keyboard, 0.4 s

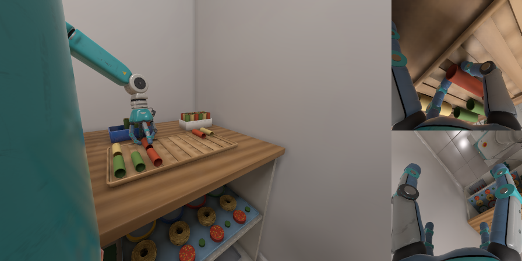R 400 -129 6, 0 100 0, -64 0 77, 126, tips 0 -73 123, 72 0 123, 0 72 123, -72 0 123. L -200 194 482, 10 99 -14, 85 -1 53, 24, tips 0 18 123, 95 0 109, 0 -20 123, -95 0 109. Base. Head 50 17. Camera 218, 0 30 96, 100 0 0

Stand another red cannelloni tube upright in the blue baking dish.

L> d5 r30 s9 i10 j7 x1
